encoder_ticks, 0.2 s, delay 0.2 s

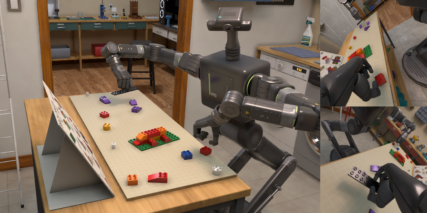R joints 131 89 -114 96 -52 99 91, 348 -437 79, 0 -1 -100, -20 98 -1, 8, tips 17 30 107, 18 62 108, 6 45 65, -10 41 58, -22 41 52. L joints 100 75 -86 130 111 -60 -31, 350 189 56, 0 0 -100, -14 99 0, 14, tips 17 -26 107, 17 -67 108, 7 -43 74, -10 -40 66, -21 -39 60. Torso joints 180. Base. Camera 1183 1042 642, -55 -76 -35, -82 57 4
3542,3058,748,3139,1458,3171,3082,8,17,30,107,18,62,108,6,45,65,-10,41,58,-22,41,52,3186,2900,1069,3532,3309,1363,1697,14,17,-26,107,17,-67,108,7,-43,74,-10,-40,66,-21,-39,60,180,0,0,2048

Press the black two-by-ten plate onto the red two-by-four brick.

3555,2877,681,3192,1547,3107,3020,0,18,37,103,19,54,104,6,45,63,-10,43,56,-21,41,51,3206,2901,1050,3532,3314,1367,1695,14,17,-26,107,17,-68,108,7,-43,74,-10,-40,65,-22,-40,59,179,0,0,2048
